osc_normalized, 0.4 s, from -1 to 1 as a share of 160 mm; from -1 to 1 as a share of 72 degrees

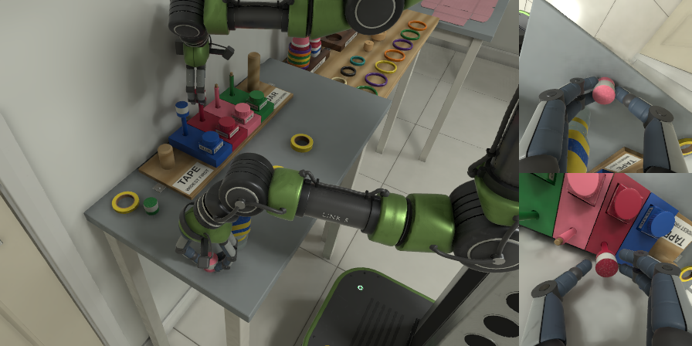R 674 38 122, -1 5 -100, -51 86 5, 37, tips 0 -28 145, 12 27 146, -12 26 146. L 411 353 24, 0 0 -100, 86 50 0, 19, tips 0 19 144, 12 -18 146, -12 -17 146. Base. Camera 135 650 689, 35 -59 -72, -84 -53 3

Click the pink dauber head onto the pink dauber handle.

[-0.303, -0.224, 0.134, -0.005, -0.005, 0.162, 0.41, 0.000, 0.000, 0.000, 0.000, 0.000, 0.000, 0.000, 0.000, 0.000, -0.137, -0.020, 0.442, -0.001, 0.000, 0.031, 0.93, 0.000, 0.000, 0.000, 0.000, 0.006, -0.004, 0.000, 0.006, -0.007, 0.000, 0.000, 0.000]
